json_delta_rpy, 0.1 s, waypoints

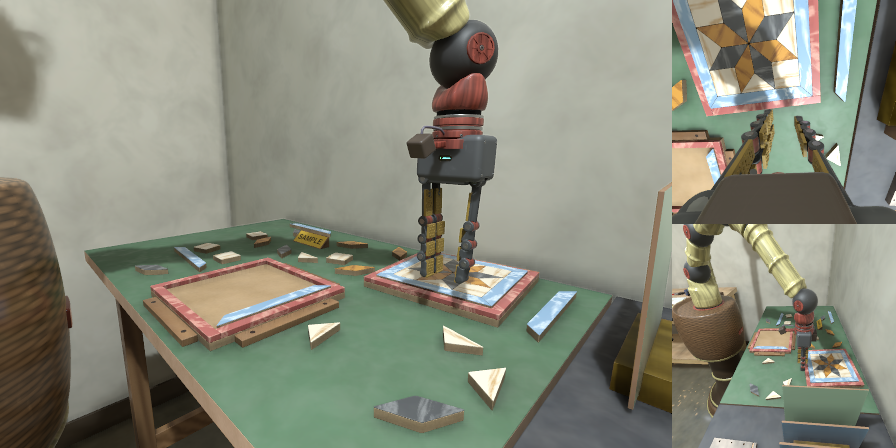R 634 -315 900, -1 1 -100, 8 -100 -1, 34. Camera 206 -588 1059, 62 76 -20, 77 -63 0

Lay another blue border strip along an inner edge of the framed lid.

{"arm": {"position": {"x": 83.2, "y": -69.4, "z": -2.2}, "rotation": {"roll": -0.6, "pitch": -0.4, "yaw": -0.4}}}
